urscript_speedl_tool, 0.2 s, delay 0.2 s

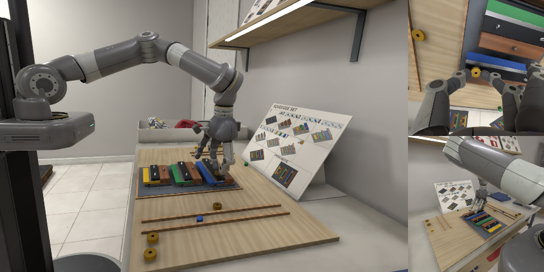R 59 265 684, -2 100 5, -42 -5 91, 18, tips 0 -22 176, 30 111 168, 0 19 177, -30 110 168. Base. Camera 341, 1 23 97, 100 -4 0

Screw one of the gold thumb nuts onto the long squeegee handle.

speedl(in_tool([0.000, 0.000, 0.000, 0.00, 0.00, 0.00]), a=5)
rq_move(204)
set_thumb([0.000, -0.007, 0.000])
set_index([0.000, 0.045, -0.027])
set_middle([0.000, 0.005, 0.000])
set_ring([0.000, 0.041, -0.028])
set_base([0.000, 0.000, 0.00])
